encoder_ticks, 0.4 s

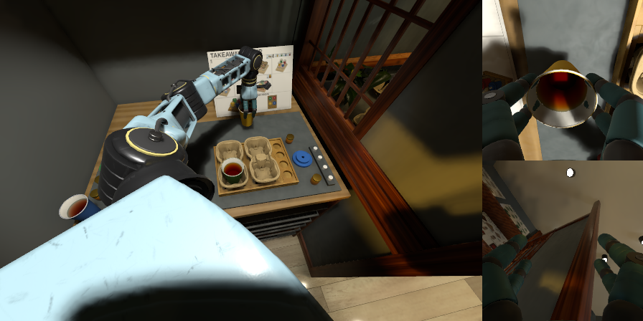R joints 7 -9 17 131 140 -52 -45, 370 -227 1410, 10 33 94, 4 -94 33, 85, tips 18 -50 131, 19 50 131, -19 50 131, -19 -50 131. L joints 53 55 -39 55 62 -92 50, 520 531 970, 0 1 -100, -50 -87 -1, 55, tips 19 34 131, 19 -37 131, -19 -39 131, -19 37 131. Torso joints 789. Base. Head 51 55. Camera 100 58 1478, 36 44 -82, 78 -63 0
2129,1948,2243,3540,3642,1452,1531,85,18,-50,131,19,50,131,-19,50,131,-19,-50,131,2650,2672,1603,2671,2753,997,2615,55,19,34,131,19,-37,131,-19,-39,131,-19,37,131,789,0,0,2048,2629,2675

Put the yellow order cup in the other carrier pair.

2129,1948,2243,3539,3642,1452,1531,85,18,-50,131,19,51,131,-19,50,131,-19,-50,131,2520,2813,1648,3113,2883,918,2924,40,19,23,129,19,-21,130,-19,-21,129,-19,20,128,789,0,0,2048,2629,2675
